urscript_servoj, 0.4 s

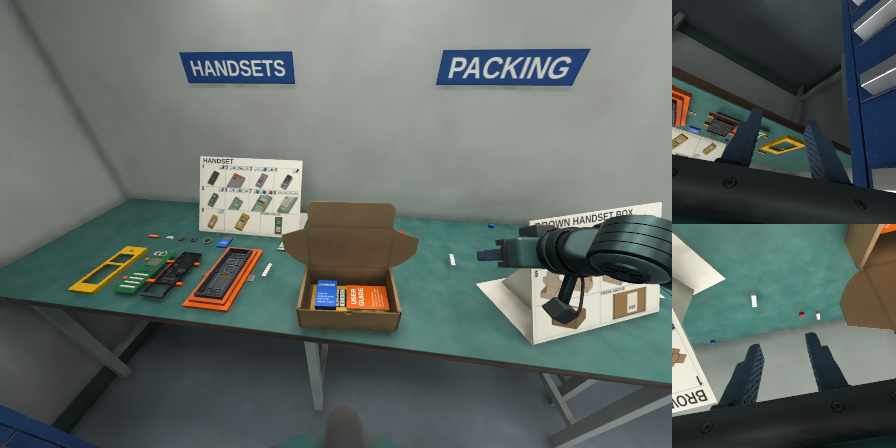R joints 73 84 -71 132 56 -61 55, 465 -313 240, 71 6 -71, -4 100 4, 44. L joints 89 138 -105 121 84 -41 1, 222 583 135, 56 15 -82, -30 95 -3, 44. Torso joints 366. Base. Camera 118 2 552, 82 2 -57, 3 -100 0
servoj([1.2684, 1.4597, -1.2311, 2.3063, 0.9853, -1.0706, 0.9542]) # right
rq_move(153) # right
servoj([1.5558, 2.4071, -1.8324, 2.1057, 1.4648, -0.7196, 0.0089]) # left
rq_move(154) # left
set_torso([0.366])
set_base([0.000, 0.000, 0.0000])

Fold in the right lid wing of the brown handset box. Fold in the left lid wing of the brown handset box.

servoj([1.2760, 1.3720, -1.2218, 2.1738, 1.1371, -0.9630, 0.6514]) # right
servoj([1.5472, 2.2920, -1.7598, 2.1002, 1.5545, -0.7761, -0.0780]) # left
